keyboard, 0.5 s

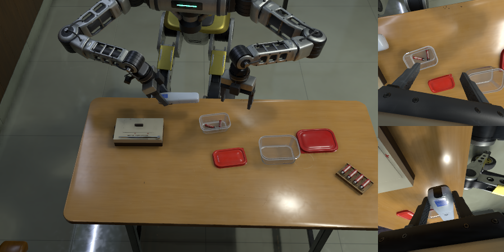R -106 1142 1083, 47 88 1, -2 0 100, 48. L 155 1083 1004, 0 100 0, 92 0 -40, 88. Base. Camera 1755, -1 77 64, 100 1 0

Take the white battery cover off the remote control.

R> a19 f68 w2 e1 x10 L> a92 f45 w41 e32 x32
